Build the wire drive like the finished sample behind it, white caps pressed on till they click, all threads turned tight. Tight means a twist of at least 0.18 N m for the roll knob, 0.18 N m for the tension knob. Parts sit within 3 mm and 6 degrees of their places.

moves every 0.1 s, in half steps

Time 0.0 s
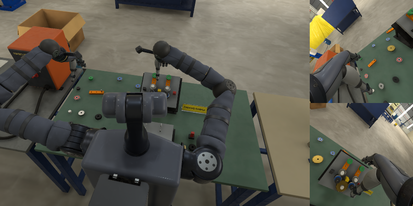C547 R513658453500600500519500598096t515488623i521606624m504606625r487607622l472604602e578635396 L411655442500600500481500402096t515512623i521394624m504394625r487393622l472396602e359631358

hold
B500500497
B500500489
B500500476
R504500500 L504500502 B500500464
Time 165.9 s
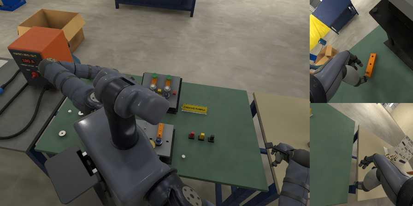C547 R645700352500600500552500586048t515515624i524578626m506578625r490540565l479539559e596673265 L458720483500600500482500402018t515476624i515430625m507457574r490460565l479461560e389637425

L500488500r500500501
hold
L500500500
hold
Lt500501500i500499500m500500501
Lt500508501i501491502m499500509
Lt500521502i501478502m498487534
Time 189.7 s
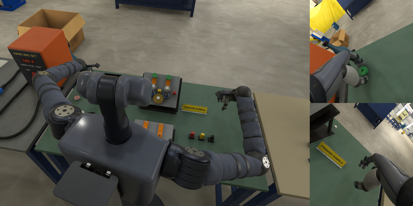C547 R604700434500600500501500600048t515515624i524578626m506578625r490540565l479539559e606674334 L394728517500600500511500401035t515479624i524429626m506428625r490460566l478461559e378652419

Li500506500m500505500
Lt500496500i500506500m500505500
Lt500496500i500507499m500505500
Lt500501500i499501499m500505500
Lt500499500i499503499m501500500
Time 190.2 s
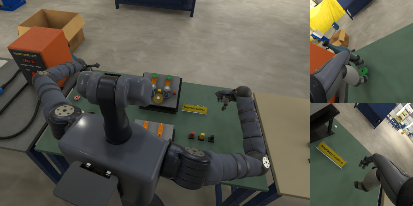C547 R604700434500600500501500600048t515515624i524578626m506578625r490540565l479539559e606673334 L394728517500600500511500401026t515477625i524436626m506436626r490460566l478461559e378651419

Lt501491498i499505499m500502499r500500499
Lt501483496i499508498m500504498r500500497l501500497
hold
L506492494i499509498m500506498r500500497
L513478487t502486497r500500497l501499498
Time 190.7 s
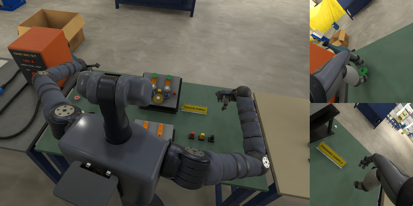C547 R604700435500600500501500600048t515515624i524578626m506578625r490540565l479539559e606674334 L394728516500600500510500401024t514475624i524436626m506436625r490460563l479461557e378651419

L528468474500504500500t502485497l501499498
L549466458500508500500i498509497r500500497l500499498e473474482
L564470443500512500500t503485496m499506497l500500498e470474478
L574470435500516498500t503483496i498510497m499507497r500499497l500500498
L577470430498518498500t503481495i498511497m499508497l500499498
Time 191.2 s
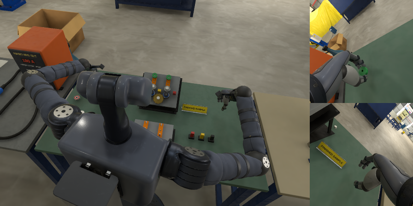C547 R604700434500600500501500600048t515515624i524578626m506578625r490540565l479539559e606673334 L408720504500600501502501400023t515475624i524437626m506437625r490460559l479460553e370645413

L579470430498518500500l500499498
L581470428498520500500i498512496r499499498
L579472428498520500500l500499499
L579472430500518498500
L579470430500518498500r500498499e498492498
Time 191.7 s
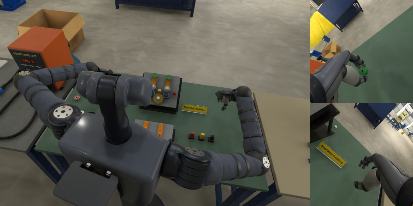C547 R604700434500600500501500600048t515515624i524578626m506578625r490540565l479539559e606673334 L429712485500600501485501401023t515475624i524437626m505437625r490458556l478458551e366644409

L581470428498520500500e504490506
L581470430498520500500e509488511
L581472430498518500500
L579472430498518500500
L579472430500520500500
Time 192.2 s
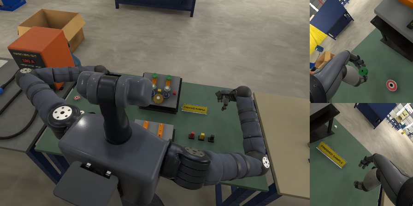C547 R604700434500600500501500600048t515515624i524578626m506578625r490540565l479539559e606674334 L450704466500600500468500405023t515475624i524437626m505437625r490457556l478458551e369642412

L579470430500520500500
L579470428498518500500
L579472428498518498500e543488537
L579472430500518498500
L579470430500518500500
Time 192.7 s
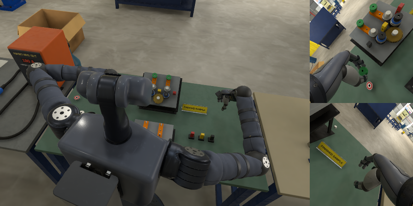C547 R604700434500600500501500600048t515515624i524578626m506578625r490540565l479539559e606673334 L472696447500600500452501412023t515475624i524437626m505437625r490457556l478458551e379640420

L579470430498520500500
L581470430498520500500e575484543
Re500500500 L579472430500518500500e581478540
L579472428500518500500e589476536
L579472428500518500500
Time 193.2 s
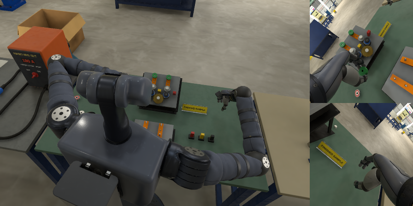C547 R604700434500600500501500600048t515515624i524578626m506578625r490540565l479539559e606674334 L493689428500600500438500422023t515475624i524437626m505437625r490457556l478458551e399635431

L581468430500520500500
L579476430498520500500
L579486428498518500500
L570514437500518498500e593502507
L551554454500518498500
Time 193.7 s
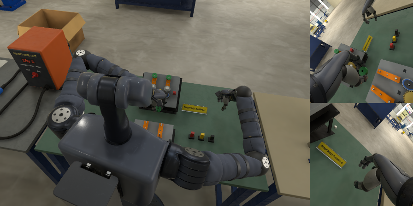C547 R604700434500600500501500600048t515515624i524578626m506578625r490540565l479539559e606674334 L514685410500600500425500433023t515475624i524437626m505437625r490457556l478458551e426632436

L528578474500516498500
L509580489500514500500
L500566500500508500500
L498552502500504498500
L498534500e496518498
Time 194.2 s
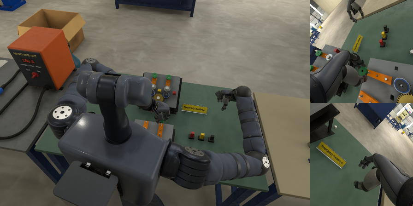C547 R604700435500600500501500600048t515515624i524578626m506578625r490540565l479539559e606673334 L518703407500600500419500441023t515475624i524437626m505437625r490457556l478458551e430644436

hold
L500502500
hold
hold
L502502500496500498500t502480494m500506497
L502504502494500496500
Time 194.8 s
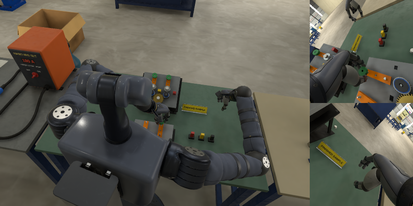C547 R604700434500600500501500600048t515515624i524578626m506578625r490540565l479539559e606673334 L518705407501600499419500442023t515475624i524437626m505437625r490457556l478458551e429645436

L502506502
L500506502
L500508500
L500508500
L500512500
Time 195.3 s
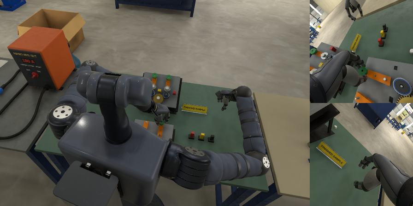C547 R604700434500600500501500600048t515515624i524578626m506578625r490540565l479539559e606673334 L518707407502600497419500442023t514474624i524437626m506437625r490457556l478458551e428647436

L500514500
L500512498
L500508500
Lt504481495m500506498
L500502500
